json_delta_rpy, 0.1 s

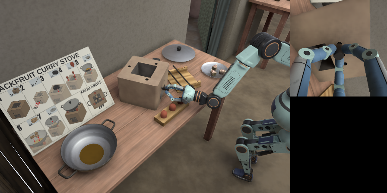R 602 414 109, 99 16 -1, 11 -69 71, 14, tips 0 -14 146, 12 8 146, -14 10 146. Base. Camera 252 1271 899, 37 -64 -68, -87 -50 0

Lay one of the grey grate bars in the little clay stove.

{"arm": {"grip": 0.00, "thumb": {"thumb_x": 0.0, "thumb_y": 4.4, "thumb_z": -2.4}, "index": {"index_x": -5.6, "index_y": -2.8, "index_z": -3.9}, "middle": {"middle_x": 4.7, "middle_y": -3.2, "middle_z": -4.5}}}
